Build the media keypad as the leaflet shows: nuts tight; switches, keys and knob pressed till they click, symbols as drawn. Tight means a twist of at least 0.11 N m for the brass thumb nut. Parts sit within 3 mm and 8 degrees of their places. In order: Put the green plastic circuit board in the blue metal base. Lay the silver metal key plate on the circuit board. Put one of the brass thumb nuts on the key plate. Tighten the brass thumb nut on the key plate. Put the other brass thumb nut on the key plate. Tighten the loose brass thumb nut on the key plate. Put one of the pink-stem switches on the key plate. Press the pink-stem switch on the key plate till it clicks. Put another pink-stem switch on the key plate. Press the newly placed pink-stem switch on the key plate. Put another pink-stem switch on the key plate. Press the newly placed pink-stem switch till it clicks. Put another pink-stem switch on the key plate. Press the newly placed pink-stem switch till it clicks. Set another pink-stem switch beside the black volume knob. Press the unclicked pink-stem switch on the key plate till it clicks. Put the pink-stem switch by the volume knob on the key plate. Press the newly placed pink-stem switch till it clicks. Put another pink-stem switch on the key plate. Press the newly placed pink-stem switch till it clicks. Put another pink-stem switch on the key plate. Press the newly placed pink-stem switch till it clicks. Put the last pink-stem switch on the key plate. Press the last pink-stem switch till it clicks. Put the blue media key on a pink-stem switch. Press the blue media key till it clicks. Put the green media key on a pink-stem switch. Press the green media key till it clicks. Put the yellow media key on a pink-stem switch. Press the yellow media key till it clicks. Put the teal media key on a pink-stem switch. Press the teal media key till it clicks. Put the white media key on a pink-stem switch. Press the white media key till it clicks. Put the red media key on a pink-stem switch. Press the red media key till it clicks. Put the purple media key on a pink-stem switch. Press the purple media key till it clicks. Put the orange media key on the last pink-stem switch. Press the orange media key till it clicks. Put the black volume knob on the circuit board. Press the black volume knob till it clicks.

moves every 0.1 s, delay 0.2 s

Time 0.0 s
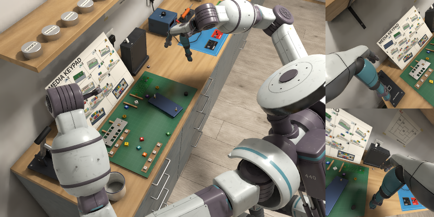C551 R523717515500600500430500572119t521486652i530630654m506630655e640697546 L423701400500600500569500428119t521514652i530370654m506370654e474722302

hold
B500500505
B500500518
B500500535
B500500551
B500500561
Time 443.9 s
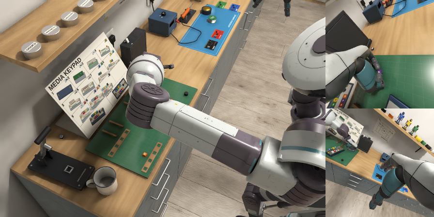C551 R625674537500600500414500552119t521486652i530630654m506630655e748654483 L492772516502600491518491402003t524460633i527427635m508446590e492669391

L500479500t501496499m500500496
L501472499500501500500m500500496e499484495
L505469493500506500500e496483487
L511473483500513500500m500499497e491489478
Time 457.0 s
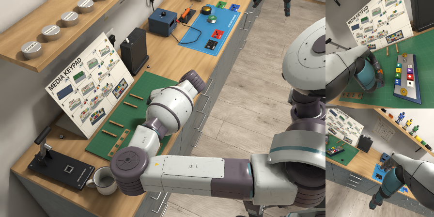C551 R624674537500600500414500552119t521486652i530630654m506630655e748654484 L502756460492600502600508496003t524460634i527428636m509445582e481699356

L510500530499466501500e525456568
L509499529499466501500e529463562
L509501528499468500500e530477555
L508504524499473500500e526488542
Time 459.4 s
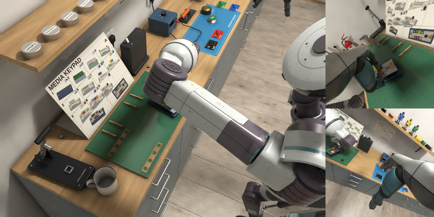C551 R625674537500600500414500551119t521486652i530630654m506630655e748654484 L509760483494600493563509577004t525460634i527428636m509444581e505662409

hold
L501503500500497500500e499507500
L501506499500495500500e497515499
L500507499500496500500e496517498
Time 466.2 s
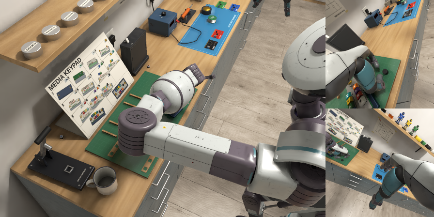C551 R625674537500600500414500552119t521486652i530630654m506630655e748654484 L531766496500600500536500407013t524465633i526418635m509446593e485680374

hold
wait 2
L506505502
L511510503
L510514503
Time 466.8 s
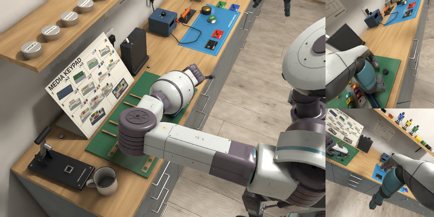C551 R625674537500600500414500552119t521486652i530630654m506630655e748654484 L531766496500600500536500407013t524465633i526418635m509446593e485680374

L505513502
L503508501
hold
L500500500
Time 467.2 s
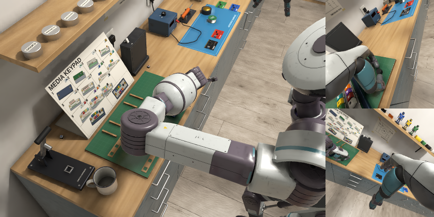C551 R625674537500600500414500552119t521486652i530630654m506630655e748654484 L534772497500600500536500407013t524465633i526418635m509446593e486685377

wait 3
Lt500497500i500503500
Lt500496500i501505500
hold
Lt500497500i501505500
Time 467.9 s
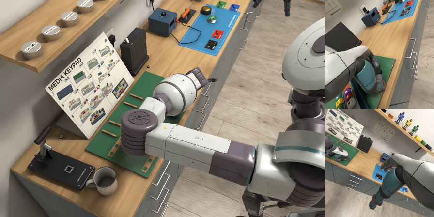C551 R625674537500600500414500552119t521486652i530630654m506630655e748654484 L534772497500600500536500407013t524465633i526418635m509446593e486685377

Li500505500
Li500502500
Lt500501499i500502499m500500499
L500500500t501497498i501504497m500500496
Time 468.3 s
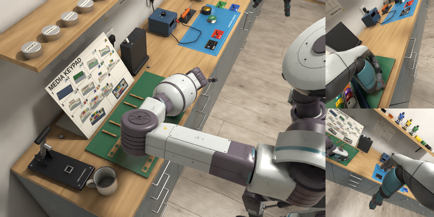C551 R625674537500600500414500552119t521486652i530630654m506630655e748654484 L534772497500600500536500407006t524461633i527424636m509446593e486685377

Lt501494497i501507496
Li501506497m500500496
L500497500t500492498i501507498m500500496
L500493500m500500496
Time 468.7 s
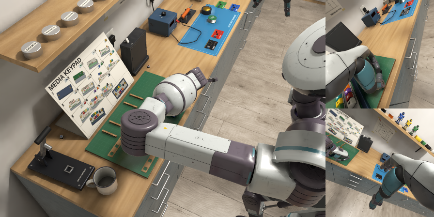C551 R625674537500600500414500552119t521486652i530630654m506630655e748654484 L534772497500600500536500407005t524462632i527426634m509446590e486685377

L500486500m500500496e499487499
L500477500i501508497m500500496e499481499
L497471499500503500500e498478495
L492470498500507500500t502493497m500500496e496477489
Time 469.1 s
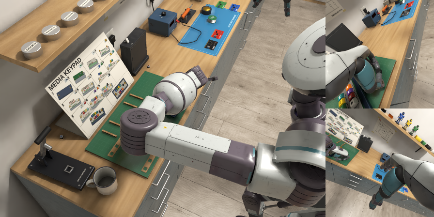C551 R625674537500600500414500552119t521486652i530630654m506630655e748654484 L534769497500600500536500407004t523460633i527426635m509446585e486683377

L483476494500515500500e493478478
L473487490499524499500e492476471
L467495489500527499500m500499498e494474473
L469499491500525499500e496482480
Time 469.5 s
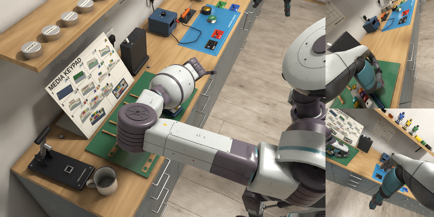C551 R625674537500600500414500552119t521486652i530630654m506630655e748654484 L531757496499600500525500403004t524460633i527426635m509445580e484673372

L473500492500523499500e496495483
L475500493500522499500
L475501493500521499500e494528484
L475501492500521499500e494547483
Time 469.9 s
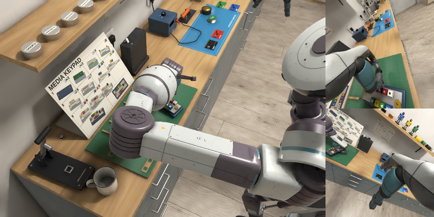C551 R625674537500600500414500552119t521486652i530630654m506630655e748654483 L518756492499600500487500401005t524460632i527426635m509444579e482666363

L474503491500522499500e497551487
L471505490500525499500
L475507492499522500500
L485512495499514500500
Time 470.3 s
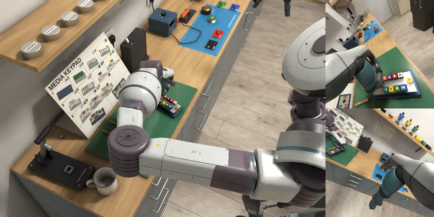C551 R625674537500600500414500552119t521486652i530630654m506630655e748654483 L508756489500600501456501410005t524460632i527426635m509444579e480682356

L494511499499506500500
hold
L500501500
L500501499
